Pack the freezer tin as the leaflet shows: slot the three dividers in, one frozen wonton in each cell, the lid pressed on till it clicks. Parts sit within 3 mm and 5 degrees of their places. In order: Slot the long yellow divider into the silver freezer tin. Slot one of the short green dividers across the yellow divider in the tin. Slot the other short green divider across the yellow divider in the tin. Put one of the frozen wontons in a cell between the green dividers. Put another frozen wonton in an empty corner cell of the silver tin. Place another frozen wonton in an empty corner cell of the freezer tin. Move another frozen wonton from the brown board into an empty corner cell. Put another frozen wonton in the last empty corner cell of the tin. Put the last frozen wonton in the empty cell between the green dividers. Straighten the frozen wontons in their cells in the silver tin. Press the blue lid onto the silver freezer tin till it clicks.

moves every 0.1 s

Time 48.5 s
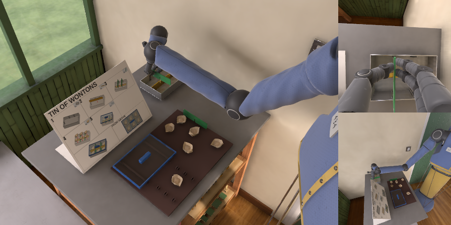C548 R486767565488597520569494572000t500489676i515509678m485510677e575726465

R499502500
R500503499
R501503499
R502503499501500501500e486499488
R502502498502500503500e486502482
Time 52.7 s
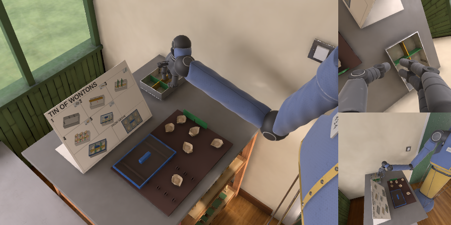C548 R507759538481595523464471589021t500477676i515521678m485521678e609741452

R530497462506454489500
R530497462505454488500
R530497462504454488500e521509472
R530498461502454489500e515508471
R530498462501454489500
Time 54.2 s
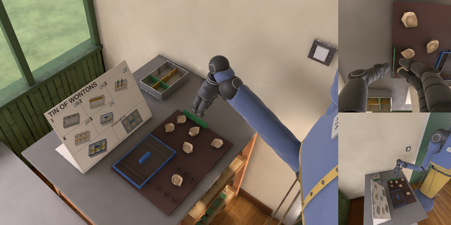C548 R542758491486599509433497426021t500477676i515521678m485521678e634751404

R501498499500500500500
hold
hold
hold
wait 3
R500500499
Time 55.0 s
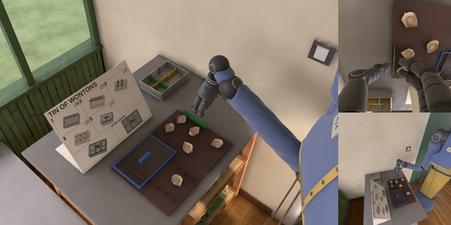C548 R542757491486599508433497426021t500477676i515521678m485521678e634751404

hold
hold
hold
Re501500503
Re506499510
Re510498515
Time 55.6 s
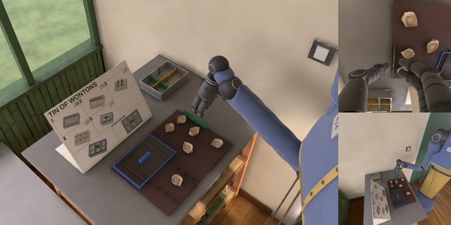C548 R541758491486599508433497426021t500477676i515521678m485521678e636751406

Re511498517
R501500499499500501500i500499500e506499509
R503505500498500503500t500505499i500495499m500496499
R505512499495500505500t500501500i500499500m500501500e482503473
R507520500493500508500t500506498i500495499m500495499e468503460
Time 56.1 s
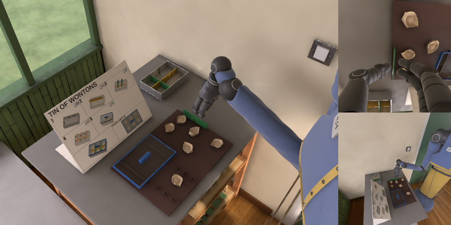C548 R543761491482598504433491426017t500480676i515519678m485519677e636751404

R507525501493500508500t500500501i500500501m500500501e458501455
R504527500494500506500t500502500i500498500m500498500e462498463
R500524499497500503500t500498502i500501501m500500501e475498478
R498519499t500499501i500501500e488499489
R498513499i500501500e495500495
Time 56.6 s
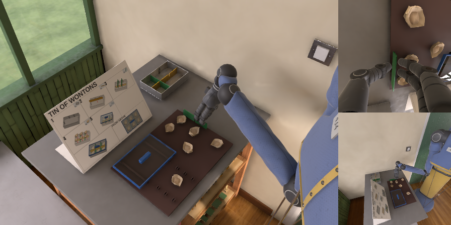C548 R543775491472596494435477428016t500480677i515518678m485518678e618751387

R499507499e498499498
R499504499e499499500
Re499500501
hold
hold
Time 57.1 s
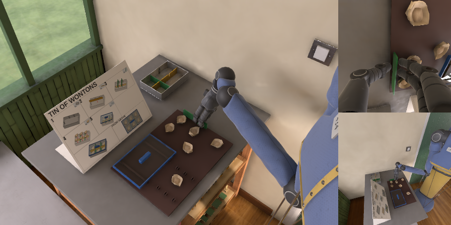C548 R542777492472596495435478428016t500480677i515518678m485518678e618750386

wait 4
Rt500506500i500495500m500495500
hold
Rt500506500i500495500m500494500
Rt500506500i500495500m500494500
Rt500506500i500495500m500494500
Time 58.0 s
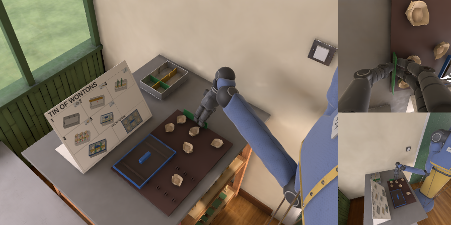C548 R542777492472596495435478428004t500486677i515514678m485513678e618750386

Ri500495500m500495500
Rt500503498i500498499m500497499
Rt500511494i500493496m500492495
Rt500517491i500487494m500487493
Rt500519490i500486493m500485493
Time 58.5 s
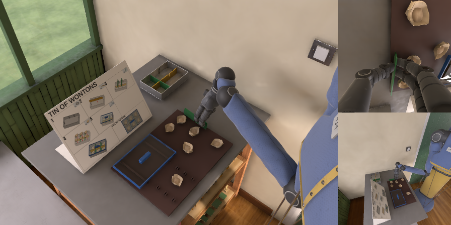C548 R542777492472596495435478428000t500490676i515511678m485509678e618750386

hold
Ri500486494
hold
hold
R501492498
R501484498e503501509
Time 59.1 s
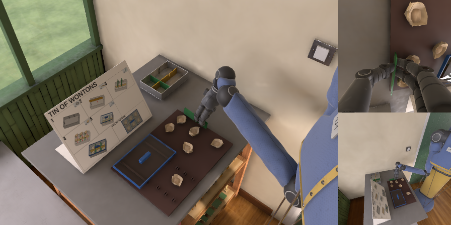C548 R542775491472596495435478427000t500490676i515510677m485509678e619750386

R501472499e506502517
R499462502e506502526
R494459514502500500500e502502538
R488463528504500499500e495501548
R482476543504500498500e485499555
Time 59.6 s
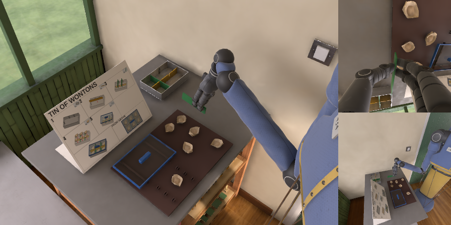C548 R539757500474597500434482427000t500490676i515510677m485509678e622751403

R478489552503500497500e478495557
R476495555503499496500
R477497554503499496500
R478498553504500497500
R478499554504500499500
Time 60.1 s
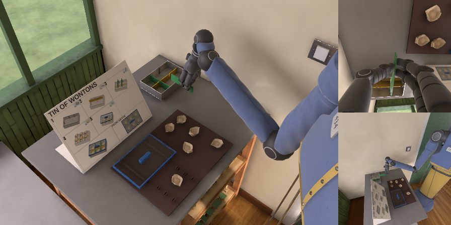C548 R526756532481598504434490426000t500490676i515510677m485509678e609747432

R478501554503500499500
R477503553503499499500e468484536
R478504551e469483533
R481505546503500500500
R486507536
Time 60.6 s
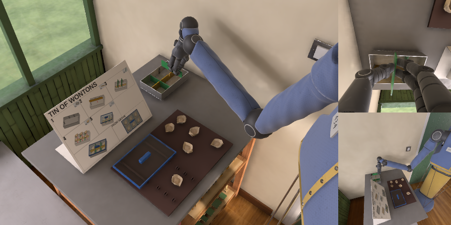C548 R515759560483598506435494425000t500490676i515510677m485509678e593738452

R490511525
R495511513
R498509503
R500504499
hold
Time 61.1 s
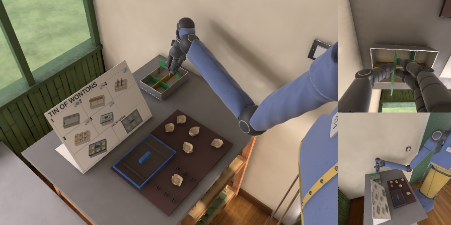C548 R513764566483598507435494425000t500490676i515510677m485509678e588736454

R501499499
hold
hold
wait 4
R501497499
hold
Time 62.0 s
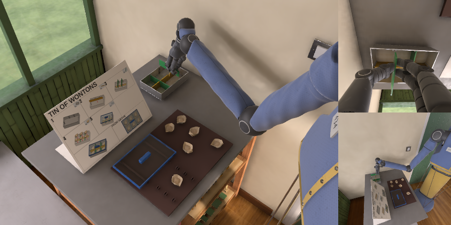C548 R513764566483598508435494425000t500490676i515510677m485509678e588736454

hold
hold
R501498499500498500500
R502499499498496500500
R502501499499496501500
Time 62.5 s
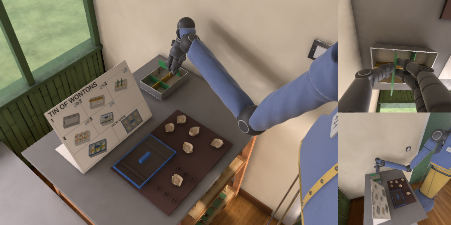C548 R513764566483598506437493423000t500490676i515510677m485509678e587736454

R501503499502498503500
R501504498504500504500
R501504498503500503500
R502503498502500502500
R502504497
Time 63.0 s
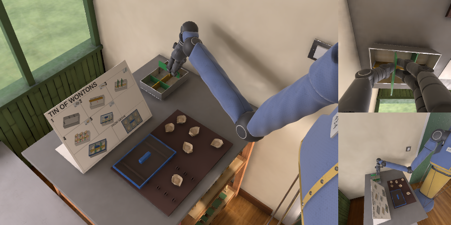C548 R513767565477597509439493421000t500490676i515510677m485509678e584737447

R502504498
R502503499
R501503499500500499500
R500503499499500498500
R500502500498500497500
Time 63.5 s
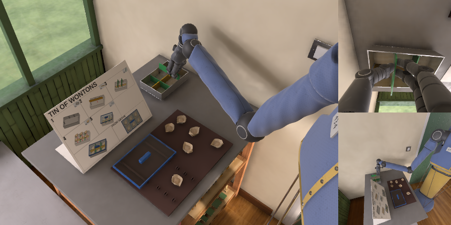C548 R513770565479597508438494421000t500490676i515510677m485509678e585738447

R500502500497500497500
R500503500498500498500
R500502499498500499500
R501502499499500499500
R501503499
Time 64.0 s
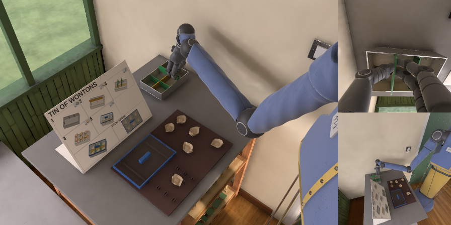C548 R513772566483598505438493422000t500490676i515510677m485509678e585736451

R501504499
R501503499
R501503499
R501504499
R500504499
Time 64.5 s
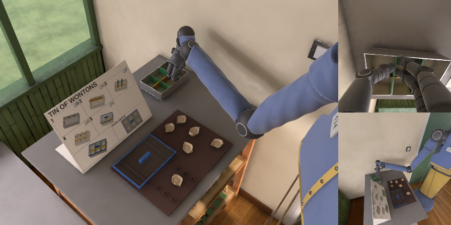C548 R513776566483598505438493422000t500490676i515510677m485509678e585737450

R500503499
R501503498
R501503498
hold
R501499499
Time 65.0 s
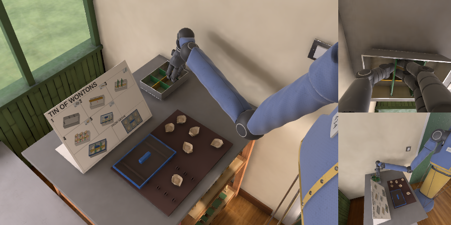C548 R513778566483598505438493422000t500490676i515510677m485509678e585737449

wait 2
Rt500514493i500489495m500488495
R501497499t500505497i500496498m500495498
Rt500499500i500501500m500501500
R500497499t500498500i500502500m500502500
Rt500497500i500503500m500503500
R501497499t500497500i500504500m500504500
Rt500495500i500505500m500505500
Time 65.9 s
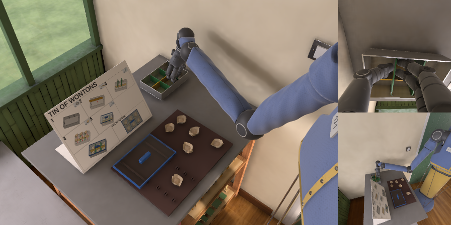C548 R513777566483598505438493422005t500486676i515514678m485513678e585737449

Ri500503500
Rt500496500i500503500m500504500
R500492498t500490500i500509500m500510500
R500485498
R501473497500502500500
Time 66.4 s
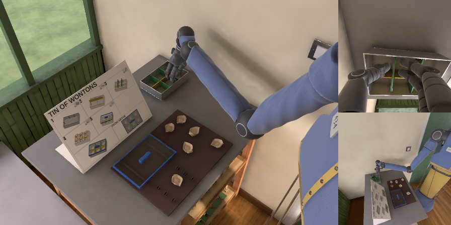C548 R513775565483598505438493422025t500475676i515523678m485523678e585737450

R502464492500506501500
R505466475501518502500e521507499
R506474456501531504500e538514490
R507484445500539506500e548516486
R508493441499542508500e551513488
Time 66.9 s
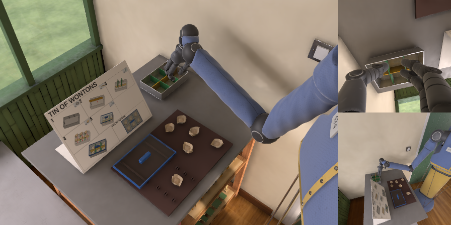C548 R515760549481597515412490454030t500473676i515526678m485526678e602742447

R508499443497540508500e550508496
R507501446495538507500e546502505
R506503449493537506500e541497513
R506504450492536506500e536493519
R506504450492536505500e530490522
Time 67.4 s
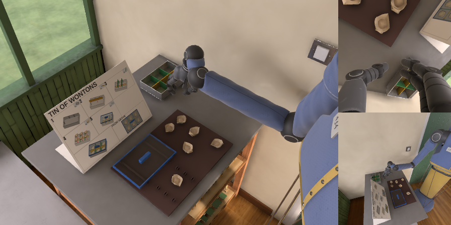C548 R518761521482596522406477525030t500473676i515526678m485526678e630742452

R506504450490535504500e523489523
R505504454490533504500
R504504462492528503500
R503503471493521501500
R503501481495513501500
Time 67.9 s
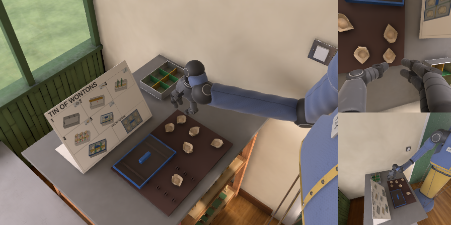C548 R520764499488598517436479574030t500473676i515526678m485526678e641736464

R502500489497508501500
R501500494
R501499498
hold
hold
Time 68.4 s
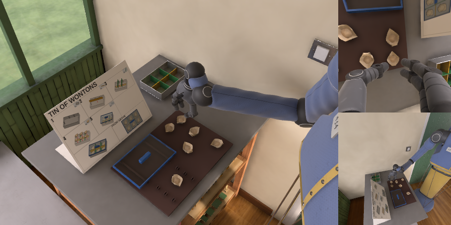C548 R521764496488598515442481579030t500473676i515526678m485526678e641736464

hold
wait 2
Rt500497500i500501500m500491499
Rm500487495
Rm500487495
Rm500487495
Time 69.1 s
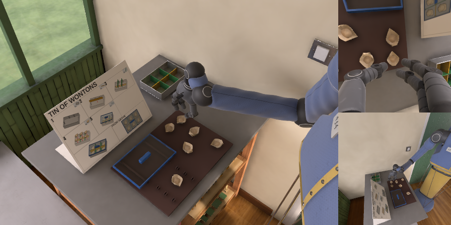C548 R520764496488598515442481579027t500470676i515526678m485513674e641736464

Rm500487494
Rm500488494
Rm500488493
Rm500488493
Rm500490493
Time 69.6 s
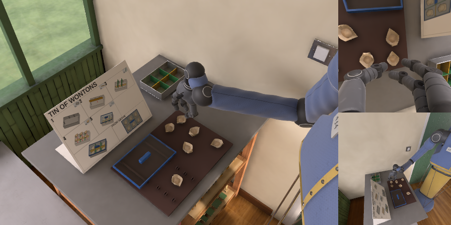C548 R520764496488598515442481579017t500470676i515526678m485494664e641736464

Rm500494495
hold
hold
R499503500499500497500
R498508501497501494500
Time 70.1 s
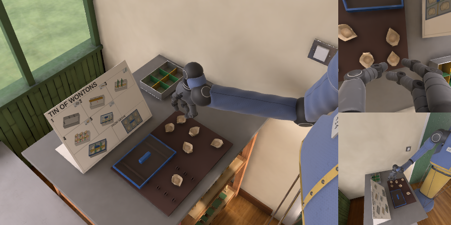C548 R520766496491599514441484579015t500470676i515526678m485490660e640736464

R497515503496502492500e483503497
R497520504497502491500e482512479
R499519502498501494500e487513474
R501514500499500498500
R502509499
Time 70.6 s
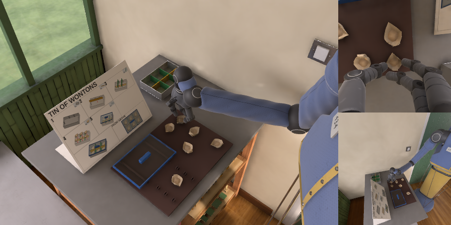C548 R520776498502600509442494581015t500470676i515526678m485490660e634739458

R501505499
R500501500
hold
hold
hold
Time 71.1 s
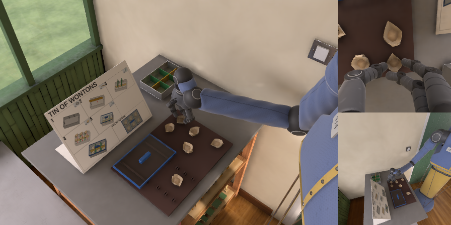C548 R519777498502600509442494581015t500470676i515526678m485490660e634740457

hold
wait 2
Rt500510500i500494500
hold
Rt500509500
Rt500509500i500493500
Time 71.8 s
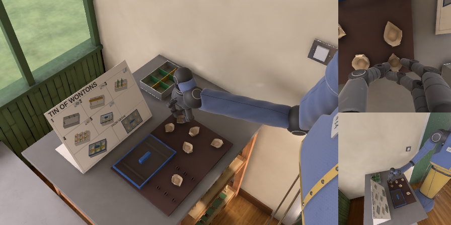C548 R519777498502600509442494581006t500478677i515523678m485490660e634739457

Rt500510499i500491499
Rt500510498i500490499
Ri500488497
Rt500508496i500486496
Rt500507495
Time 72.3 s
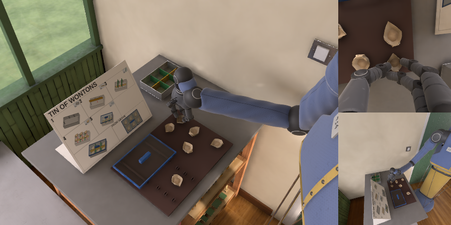C548 R519776498501600509442493581004t500480678i515522680m485491661e633739457

hold
R501501498
hold
R501499498
R501494498
R501486499
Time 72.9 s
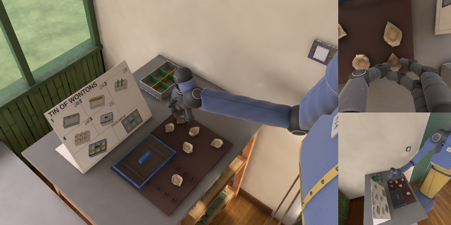C548 R519776498502600509442493581004t500479676i515521680m485490660e634739457

R501475500501501501500e499502497
R500468500501502502500e495511475
R500467504502507504500e489515465
R497470519503522508500e489506485
R493476533503537511500e491497509
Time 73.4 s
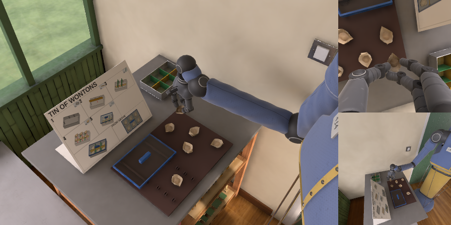C548 R519761502496599512456487589004t500479676i515521680m485490660e631743450

R492486539502543514500e491496511
R492495540501545515500
R492498540499546515500
R492498541496546513500
R491499541492546509500
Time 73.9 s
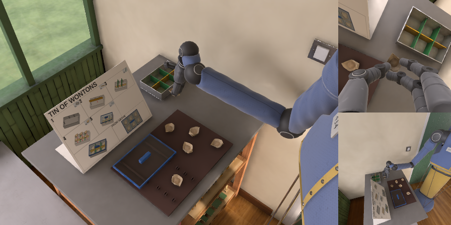C548 R514758525484597519542490590004t500479676i515521680m485490660e623741455

R490500541490546505500
R490501541488545501500
R491501539487543497500e464476537
R492500533488537495500e460485516
R494500527491530494500e456495495
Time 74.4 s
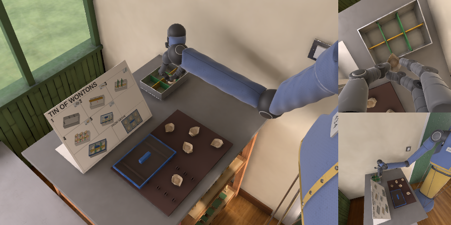C548 R509759547495600505595503530004t500479676i515521680m485490660e605731471

R495501522493527494500e457497489
R495503520494525495500e462493495
R496506517496520495500e470491501
R498507510498512496500
R499506504499506498500
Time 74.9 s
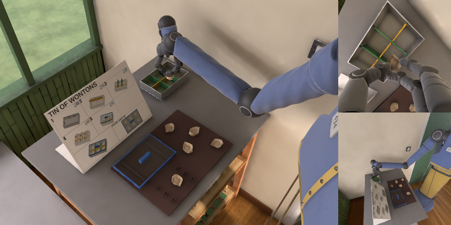C548 R507762557505600493599494491004t500479676i515521680m485490660e589728471

hold
hold
hold
hold
hold
hold
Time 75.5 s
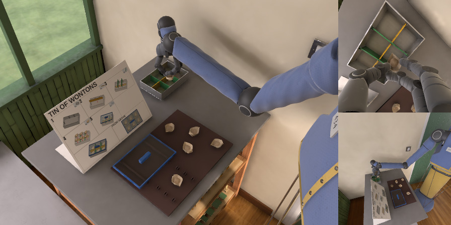C548 R506764558506600492599493488004t500479676i515521680m485490660e588727471

R501498499
hold
hold
R500500499500503499500
R500503499500506499500
R500508500499508498500
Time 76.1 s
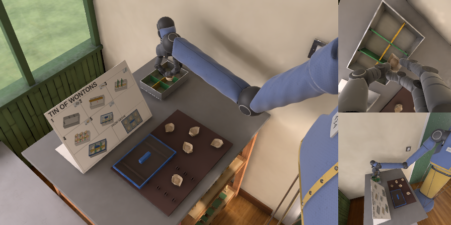C548 R506765558507599491598492482004t500479676i515521680m485490660e588727471

R499512500498509497500
R499513500497506496500
R500514499497502496500
R500513499
R501511499
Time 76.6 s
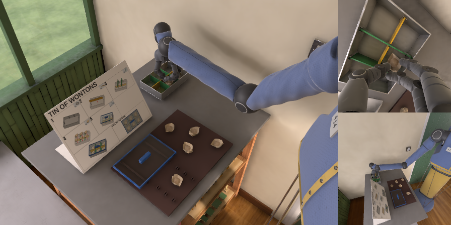C548 R505774558512598486596485476004t500479676i515521680m485490660e584725473

R502506499500500500500
R501502499
R500500499
hold
hold
hold
